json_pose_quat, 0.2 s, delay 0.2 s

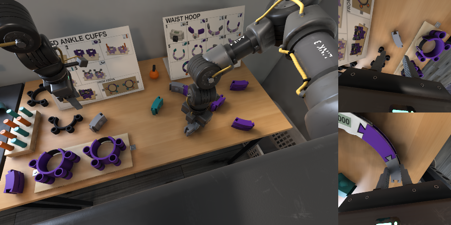R 400 -205 49, -1 0 -100, -86 -51 1, 28. L 542 210 186, 0 0 -100, -98 -17 0, 47. Head -16 58. Camera 117 -19 662, 51 -14 -85, -27 -96 0
{"right": {"position": [0.400, -0.205, 0.049], "rotation": [0.001, 0.869, -0.494, -0.004], "gripper": 0.028}, "left": {"position": [0.542, 0.210, 0.186], "rotation": [0.001, -0.766, 0.643, -0.001], "gripper": 0.047}, "head": [-0.273, 1.013]}

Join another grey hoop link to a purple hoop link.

{"right": {"position": [0.400, -0.205, 0.048], "rotation": [0.000, 0.869, -0.495, -0.003], "gripper": 0.048}, "left": {"rotation": [0.001, -0.766, 0.643, 0.000]}, "head": [-0.274, 1.012]}
